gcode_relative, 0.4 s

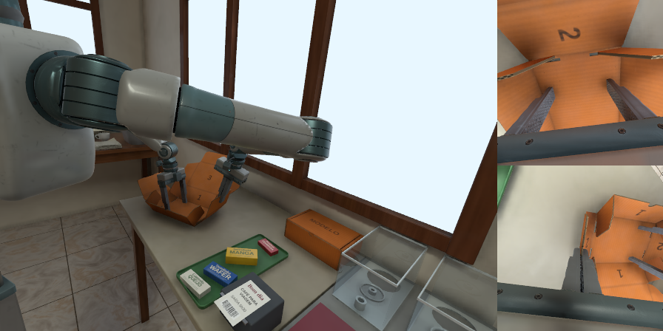R 561 -194 119, 2 31 -95, 5 95 31, 2. L 573 50 16, -1 -17 -99, 100 -5 0, 100. Base. Camera -207 -639 556, 87 38 -31, 42 -91 7

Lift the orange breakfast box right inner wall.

T1 G91 G1 X-0.3 Y0.0 Z0.0 A0.4 B-0.2 C-0.2 S41.8
